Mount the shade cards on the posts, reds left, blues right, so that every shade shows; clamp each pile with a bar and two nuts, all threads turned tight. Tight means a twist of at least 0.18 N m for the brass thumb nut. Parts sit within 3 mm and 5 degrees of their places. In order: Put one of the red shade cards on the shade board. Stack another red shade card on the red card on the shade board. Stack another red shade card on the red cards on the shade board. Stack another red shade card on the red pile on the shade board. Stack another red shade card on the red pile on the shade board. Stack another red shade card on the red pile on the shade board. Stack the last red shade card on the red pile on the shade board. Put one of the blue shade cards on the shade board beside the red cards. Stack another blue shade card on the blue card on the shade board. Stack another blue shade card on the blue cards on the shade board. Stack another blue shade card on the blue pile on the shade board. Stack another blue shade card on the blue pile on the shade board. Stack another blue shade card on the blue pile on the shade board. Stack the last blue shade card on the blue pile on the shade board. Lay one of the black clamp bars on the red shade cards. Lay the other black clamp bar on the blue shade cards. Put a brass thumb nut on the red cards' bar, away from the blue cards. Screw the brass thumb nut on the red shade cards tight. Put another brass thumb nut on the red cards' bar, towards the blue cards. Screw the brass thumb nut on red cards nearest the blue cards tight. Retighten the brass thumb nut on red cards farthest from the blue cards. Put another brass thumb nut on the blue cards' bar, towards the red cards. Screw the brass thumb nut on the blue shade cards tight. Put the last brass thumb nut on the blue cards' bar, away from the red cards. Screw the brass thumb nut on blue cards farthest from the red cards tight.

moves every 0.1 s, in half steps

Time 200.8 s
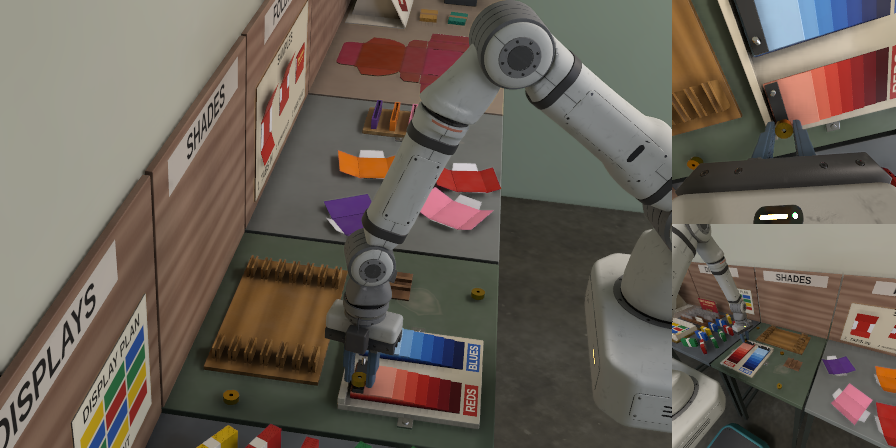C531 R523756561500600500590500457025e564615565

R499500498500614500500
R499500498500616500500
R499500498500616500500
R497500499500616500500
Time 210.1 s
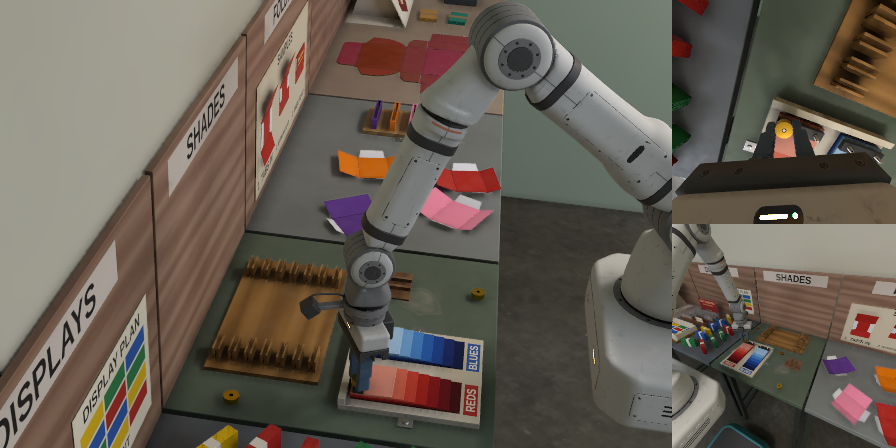C531 R522757561500600500471500596023e564615565

R500500500500500500512
hold
hold
hold
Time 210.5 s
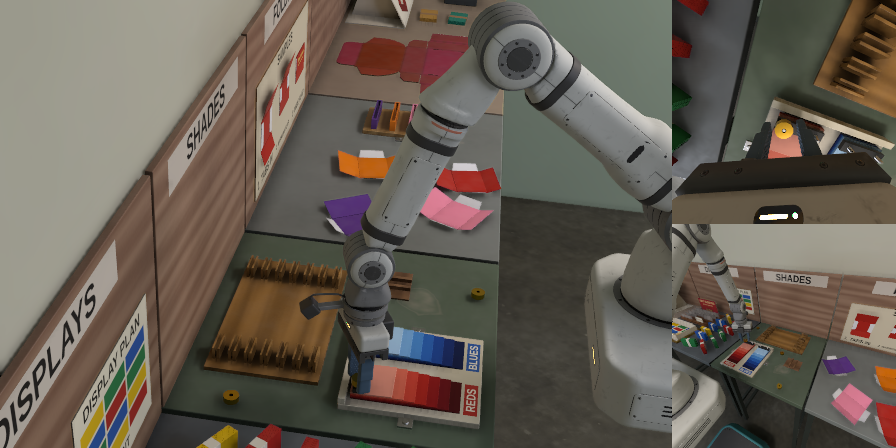C531 R522757561500600500471500596035e564615565

R500498500
R498490501500498500500
R490480499500494500505
R470474497500486500500
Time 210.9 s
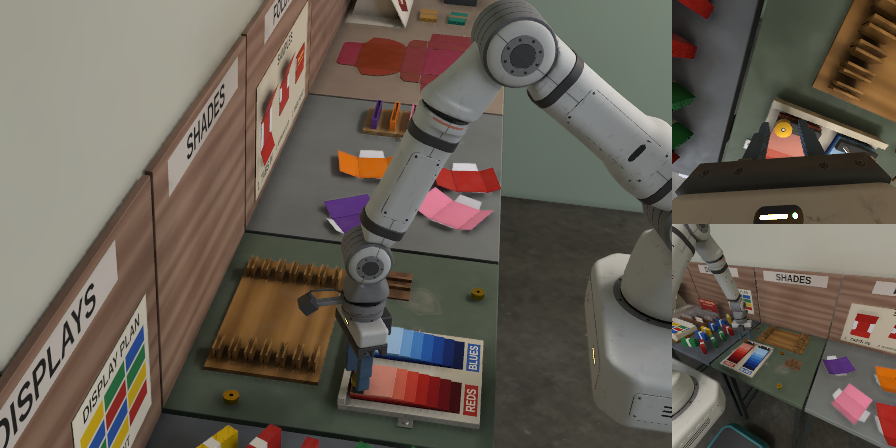C531 R521754561500600500468500595040e565614565

R446474495500476500500
R420486495500470500500
R401498494500468500500
R391508493500468500500
